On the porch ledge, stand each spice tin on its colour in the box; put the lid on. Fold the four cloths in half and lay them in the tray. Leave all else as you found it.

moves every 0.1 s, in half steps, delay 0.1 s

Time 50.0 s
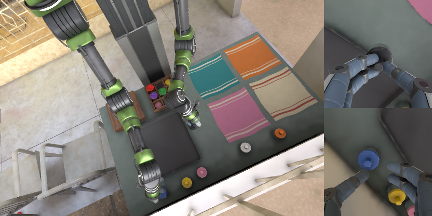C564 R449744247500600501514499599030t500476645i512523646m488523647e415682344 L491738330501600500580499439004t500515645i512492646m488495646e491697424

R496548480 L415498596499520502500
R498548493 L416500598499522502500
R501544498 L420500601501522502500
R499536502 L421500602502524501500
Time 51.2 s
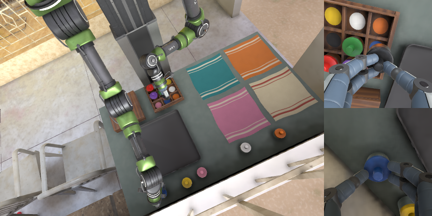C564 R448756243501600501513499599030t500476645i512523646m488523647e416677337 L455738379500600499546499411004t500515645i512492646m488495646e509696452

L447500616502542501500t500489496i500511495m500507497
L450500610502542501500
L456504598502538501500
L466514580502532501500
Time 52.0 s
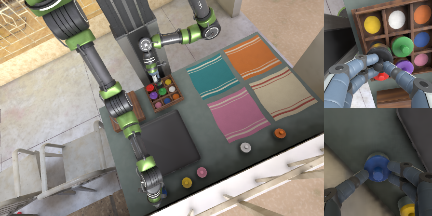C564 R448756243501600501513499599030t500476645i512523646m488523647e416677337 L443742405500600500513500401004t500515645i512492646m488495646e524693444

L499528504
hold
hold
hold
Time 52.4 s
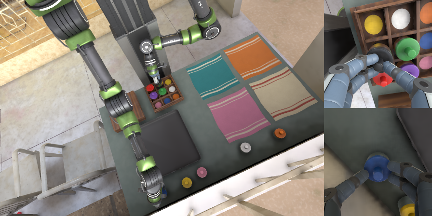C564 R448756243501600500513499599030t500476645i512523646m488523647e416677337 L443746406500600500512500401004t500515645i512492646m488495646e524693444

hold
hold
hold
L497500503
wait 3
Rt500503501i500497501m500495500
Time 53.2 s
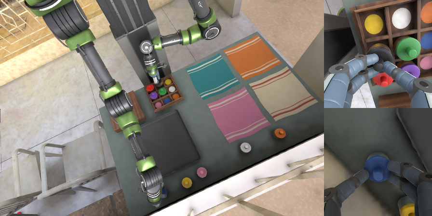C564 R448756243501600501513499599030t500476645i512523646m488523647e416677337 L443746406500600500512500401004t500515645i512492646m488495646e524693444

Rt500504501i500496501 L498500501
Rt500504500i500495500m500494500 L498504501
Rt500506500i500494500m500494500 L498508501501500498500
Rt500506500i500494500m500494500 L499512502
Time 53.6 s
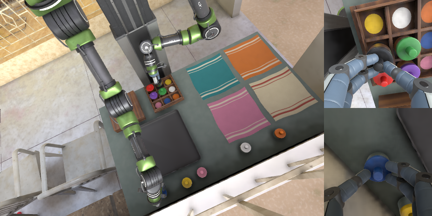C564 R448756243501600501513499599022t500480646i512520647m488518647e416677337 L442747406500600500512500401004t500515645i512492646m488495646e524693444

Rt500505500i500495500m500494500 L499514502
Rt500505500i500494500m500494500 L499514502
Rt500506500i500494500m500494500 L499514502498500499500
Rt500501500i500494500m500497500 L499514502
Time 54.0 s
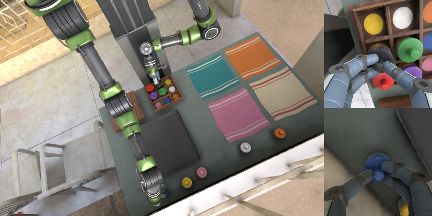C564 R448756243501600500513499599010t500486646i512513647m488512647e416677337 L442749406500600500512500401004t500515645i512492646m488495646e523693444

Ri500494499m500499499 L499516502
Rt500503499i500498499m500497499 L499516502
Rt500510496i500496498m500493497 L499516502
Rt500513495i500494497m500491496 L499514502
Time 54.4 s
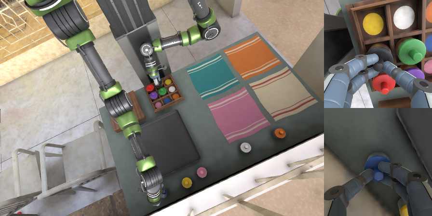C564 R448756243501600501513499599007t500486646i512509647m488511647e416677337 L442751406501600500512500401004t500515645i512492646m488495646e523693444

L499514502
Rt500510496m500491497 L499512502
Ri500493497 L499510502
hold
